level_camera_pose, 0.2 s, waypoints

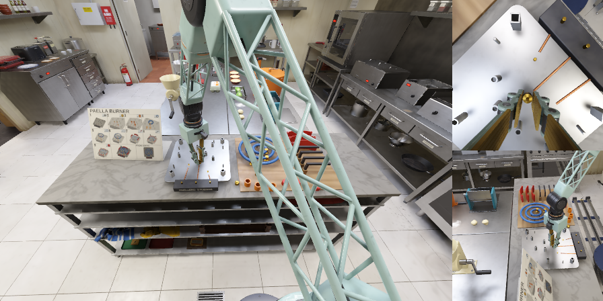R -154 675 680, 0 100 0, -76 0 -65, 21. Camera 726, 0 67 75, 100 0 0
R462669420500600500424500435021

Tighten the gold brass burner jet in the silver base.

R462668420500600500423500436032
